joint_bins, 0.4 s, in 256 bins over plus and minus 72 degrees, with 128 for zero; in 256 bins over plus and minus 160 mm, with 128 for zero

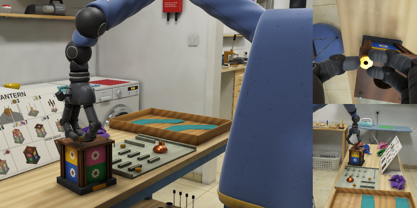R joints 124 1 -114 106 -56 28 -158, 608 192 173, -5 2 -100, 99 -9 -5, 11, tips 0 -19 159, 15 15 161, -15 14 160. Torso joints 627. Camera -242 975 506, 58 -79 -19, -80 -59 2

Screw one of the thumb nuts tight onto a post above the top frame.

127 128 127 128 128 127 128 0 128 128 128 128 128 128 128 128 128 128
